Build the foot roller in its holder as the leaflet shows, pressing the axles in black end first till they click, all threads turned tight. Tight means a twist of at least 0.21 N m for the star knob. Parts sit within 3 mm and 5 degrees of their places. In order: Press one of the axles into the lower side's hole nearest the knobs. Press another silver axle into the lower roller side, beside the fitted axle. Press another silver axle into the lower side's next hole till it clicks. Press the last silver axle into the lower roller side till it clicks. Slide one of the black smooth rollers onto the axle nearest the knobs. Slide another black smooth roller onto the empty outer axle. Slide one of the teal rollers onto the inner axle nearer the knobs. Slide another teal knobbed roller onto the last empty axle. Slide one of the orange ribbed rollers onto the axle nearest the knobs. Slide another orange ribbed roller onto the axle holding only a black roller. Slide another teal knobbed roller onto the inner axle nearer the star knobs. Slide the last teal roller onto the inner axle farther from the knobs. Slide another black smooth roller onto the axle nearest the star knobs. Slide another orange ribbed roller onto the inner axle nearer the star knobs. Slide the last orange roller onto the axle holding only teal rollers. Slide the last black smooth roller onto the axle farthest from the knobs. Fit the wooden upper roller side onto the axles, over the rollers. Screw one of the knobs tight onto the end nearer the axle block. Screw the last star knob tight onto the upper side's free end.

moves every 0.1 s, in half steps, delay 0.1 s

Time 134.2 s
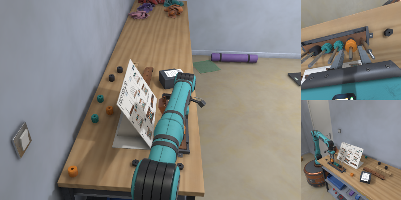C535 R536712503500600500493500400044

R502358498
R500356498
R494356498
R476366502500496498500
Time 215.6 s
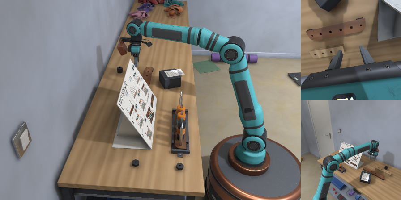C535 R476705635500600500493500400053

R425552604
R425552604
R425552604500500500503
R425552604
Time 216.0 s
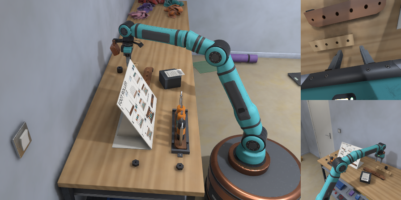C535 R463714652500600500493500400053

R427550599
R430546593
R447536572
R469522542
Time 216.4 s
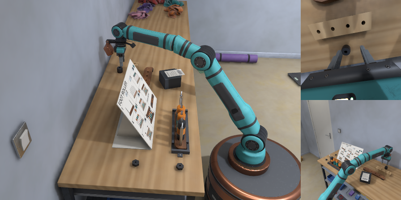C535 R450723669500600499493499400056

hold
hold
hold
R500498500
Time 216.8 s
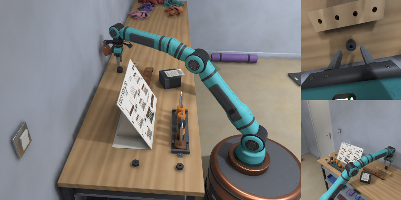C535 R446726675500600500493500400056

hold
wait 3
R502496496
R502496494
hold
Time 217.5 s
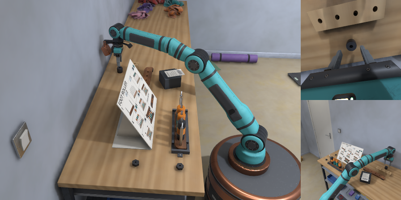C535 R446726675500600500493500400056

hold
hold
R500524500
R500548500
